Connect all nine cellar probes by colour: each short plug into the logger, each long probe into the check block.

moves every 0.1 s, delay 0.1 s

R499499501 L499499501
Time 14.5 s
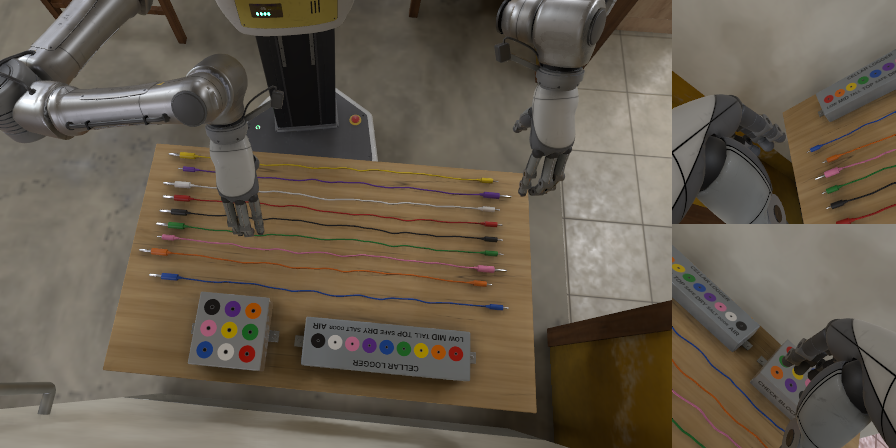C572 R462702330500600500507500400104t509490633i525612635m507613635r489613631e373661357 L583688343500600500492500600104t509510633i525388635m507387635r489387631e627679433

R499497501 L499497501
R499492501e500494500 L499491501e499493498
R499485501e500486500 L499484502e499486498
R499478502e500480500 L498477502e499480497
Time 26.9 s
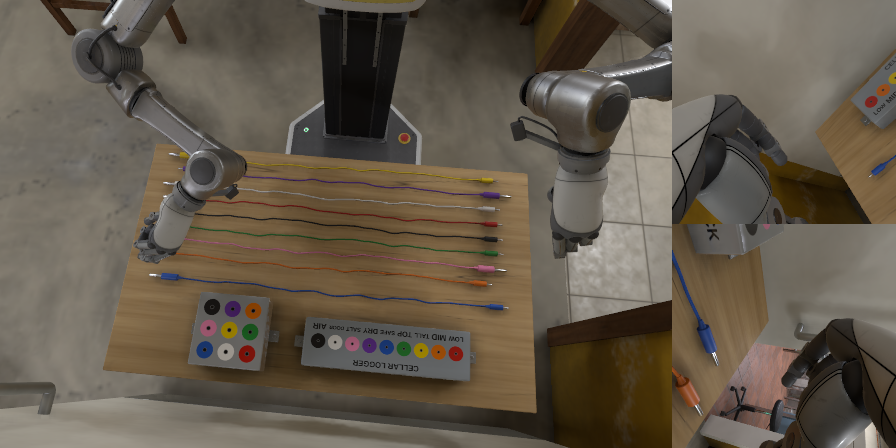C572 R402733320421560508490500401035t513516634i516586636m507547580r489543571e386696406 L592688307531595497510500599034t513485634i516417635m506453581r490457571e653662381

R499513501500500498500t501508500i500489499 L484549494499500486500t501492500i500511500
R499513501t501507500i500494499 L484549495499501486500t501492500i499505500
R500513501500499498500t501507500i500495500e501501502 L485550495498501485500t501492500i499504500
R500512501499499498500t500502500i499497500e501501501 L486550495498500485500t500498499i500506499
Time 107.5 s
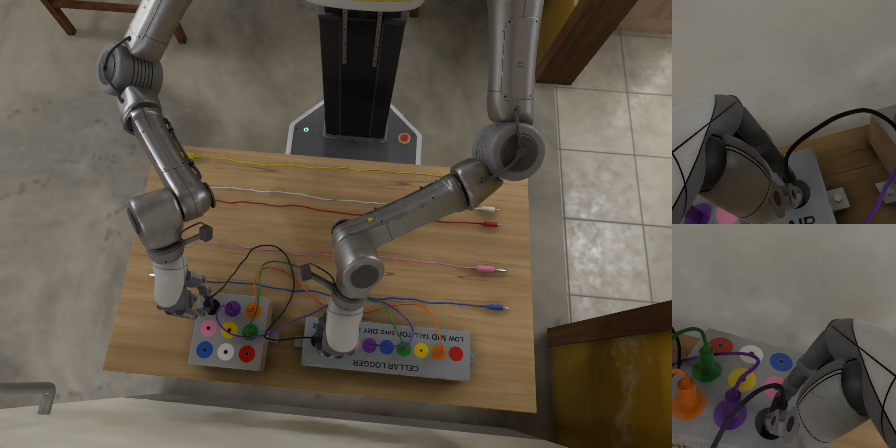C572 R434739287531594490473499404000t517539633i517563635m507547573r490543565e396702400 L492745269467594497493500600000t517460633i517439635m507453574r489456565e579691349

R501515502t504537481m500500497 L501513502t504464481m500500497r500499497
Rt505537481m500500497r500501498 Lt504465481m500500497r500499498
R500514502t505537481m500501497 Lt504464481m500499497
Rt505536481r499501499 Lt504464481r500498499
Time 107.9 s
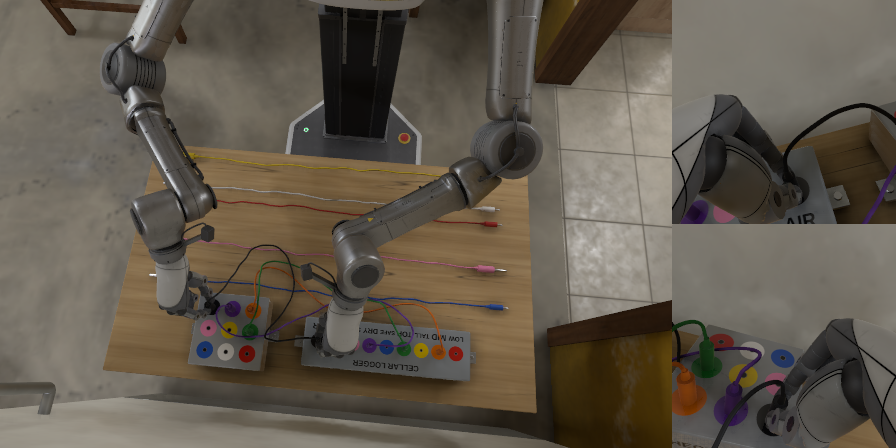C572 R434740287531594490473498404000t517540633i517564635m507547570r489544562e397703400 L492746269467594497493501600000t517459633i517438635m507453570r489455561e578692350

Rt505536481r499502499 Lt504464481m500499498
R500513502t505536481 L501510502t504464481
R500507501t505536481 L501505501t504464481
R500501500t505536481 L500501500t504465481
R500498500t505537481 L500498500t504464481
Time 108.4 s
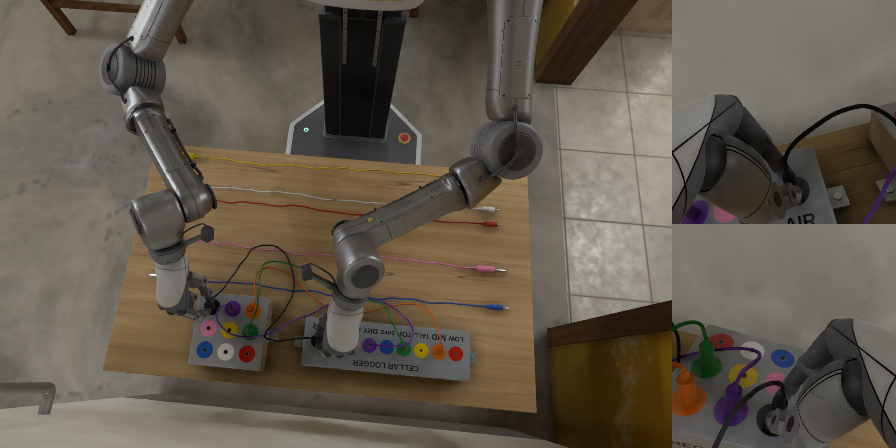C572 R434740287531594490473499404000t517539633i517563635m507548568r489547560e396703400 L492746269467594497493500600000t517460633i517439635m507452567r489453560e578692349

R501496500t505537481 L500496501t504464481
Rt505538480 L500496501t505463481
R501496501t505538480 Lt505463481
Rt505538480 Lt505463481i508538478
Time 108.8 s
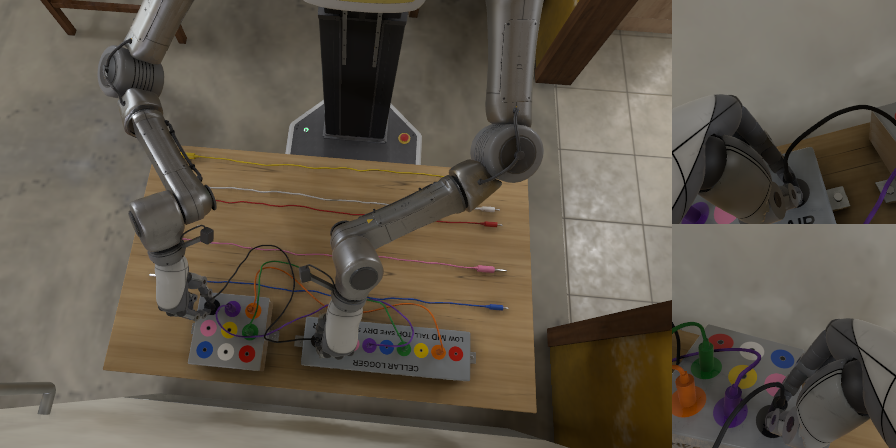C572 R434740286531595491473500404000t517539633i517563635m507548568r489547560e396703400 L492746269468595498493500600000t517460633i517439635m507452567r489453560e579692349

Rt505538480 Lt505463480
R501497501t503528488i505472487 Lt503473488i505528487
R501499501t501508497i502491497 L501499501t501492497i502509497
R501501501t500499500i500501500e499498497 L501501501t500501500i499500500
Li499499500
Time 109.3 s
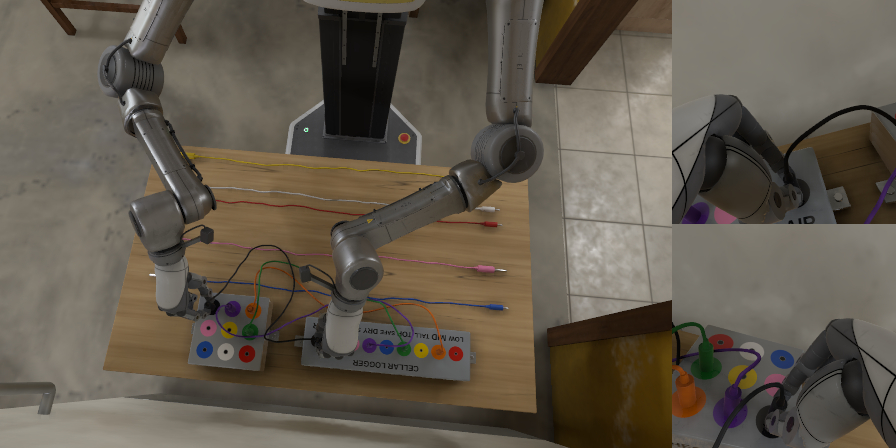C572 R434740286531595491473500404002t517538633i518564635m507548568r488547560e396703400 L492746269468595498493500600000t517461633i518438636m507452567r489453560e579692349

R500499501i499501500 L501499502
R500491501t500500499 L501489501t500500499i500499500e501493496
R500483501t500498500i500503500 L503479502t500502499i500497499e505489494
R499477502t499495500i499505500m500500502r500498504 L507470503t499505500i499495499m500500502r500502503e510487493
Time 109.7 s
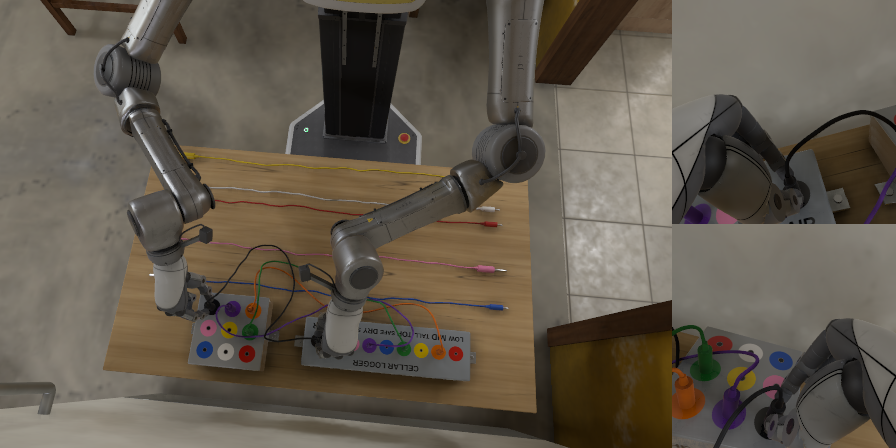C572 R433738286531595491473500404005t516536633i517565636m507548568r488547560e395702400 L492743269468595498493500600003t516463633i517436636m507452567r489453560e579691349

R498475505i499504500m500499508r500499505 L512467506500500499500i499496500m500501508r500501505e514487494
R495472507500499503500m499500506r500499506 L520467512500500496500t499503501m500500506r500501506e521485495
R493471511501499506500m499500503r501499506 L527470519500501493500m500503506r500501506e526484496
R489473519502498510500m500498504r501499505 L533477525500502490500t500500501m499502504r500501505
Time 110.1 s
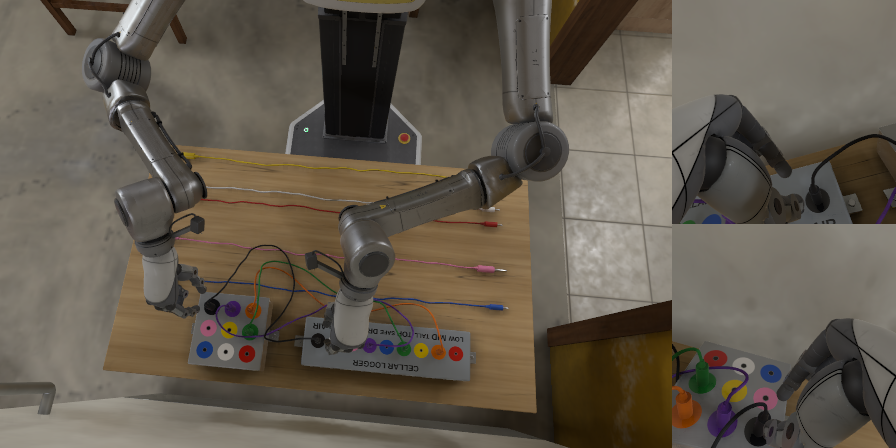C572 R431727288529595491473499404011t515531634i516570636m507548574r489545566e391697399 L498730272471596497493501600010t516468634i516431636m507452574r489454566e586686346

R488479527502498512500t500500501m500498505r500499504 L536485530501502487500m499501504r500502504
R489487534503498513500r500499502 L537492534501502486500
R491495538503498514500 L536497536501502485500m500499502
R492500539503498515500m500501501 L536501537501502485500m500499502e524492505
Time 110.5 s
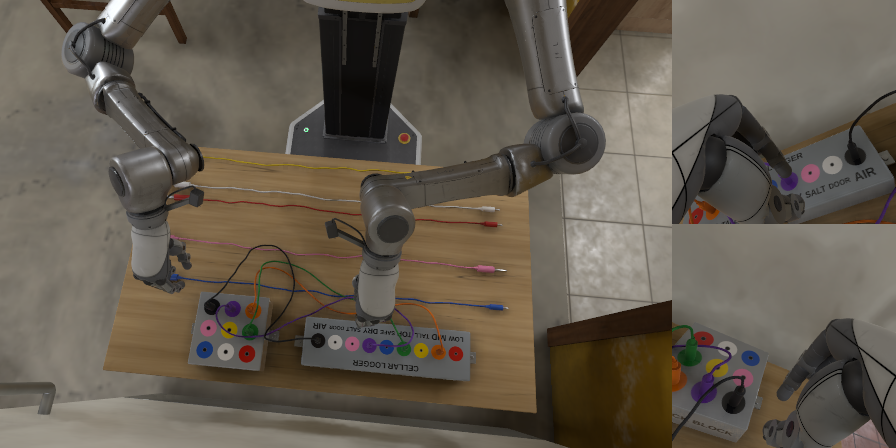C572 R426720300512599495476498403011t515531634i516570636m507545578r489544571e384691403 L513725285488599497496502600009t516467634i516431636m507454578r489457571e599681347

R494504540503498514500m500501501 L535503537501502486500e523492506
R495507539503498514500m500501501 L535505537501502486500e521495507
R496509540504498514500m500501501 L535506538501502485500e519497507
R495510540504498515500 L535507538501502485500e517498508
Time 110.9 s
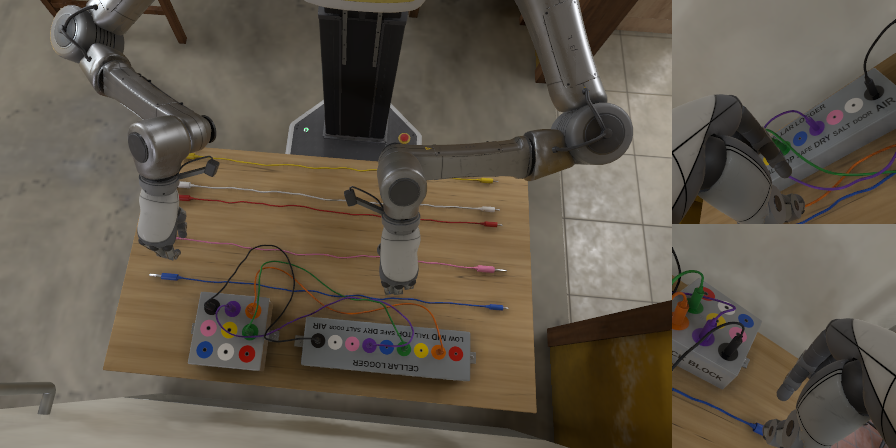C572 R422722316491600498479496402011t515531635i516570636m507546579r489544571e379689411 L529726300508600497499503600009t516467634i516431636m507453580r489457571e610679350

R496511539503498515500 L535508538501501485500e516499508
R496512539503498514500 L534509538501501485500e515501509
R496513540503498514500 L535509538501502485500e515500509
R496512540503498514500 L534509538501502486500e514501510
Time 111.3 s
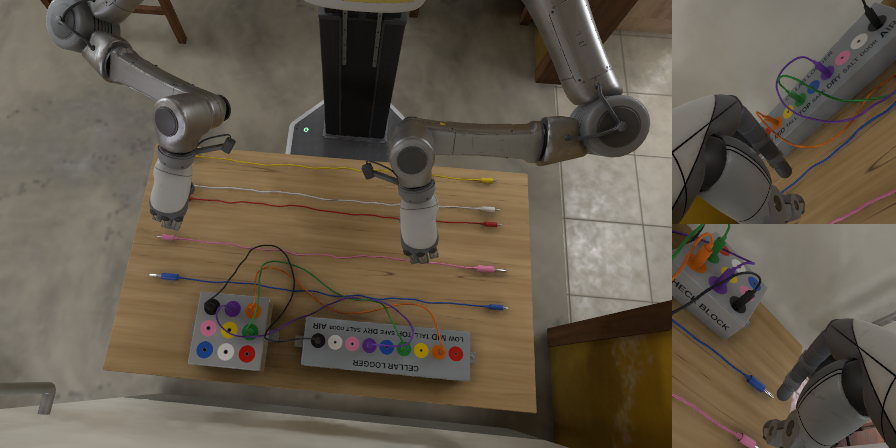C572 R419726333471596502483496402011t515531635i516570636m507547580r489544571e376689418 L544729315528596496502503600009t516467634i516431636m507453580r489457571e618679354

R497513539503498514500 L534510538501501485500e513503510
R496513539504498515500 L534510537501501485500e512504510
R495514539504498515500 L535511537501502485500e511498507
R494514539503499515500 L534512538500502485500e504471488
